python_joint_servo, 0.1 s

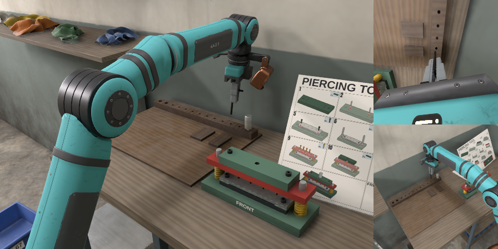R joints 14 27 65 5 89 78, 900 -181 132, 0 9 -100, 100 -3 0, 5. Base. Camera -111 -486 572, 81 39 -45, 40 -91 -6
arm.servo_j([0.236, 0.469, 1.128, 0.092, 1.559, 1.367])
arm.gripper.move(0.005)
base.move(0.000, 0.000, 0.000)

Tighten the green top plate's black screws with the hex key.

arm.servo_j([0.264, 0.433, 1.090, 0.083, 1.638, 1.314])
arm.gripper.move(0.000)
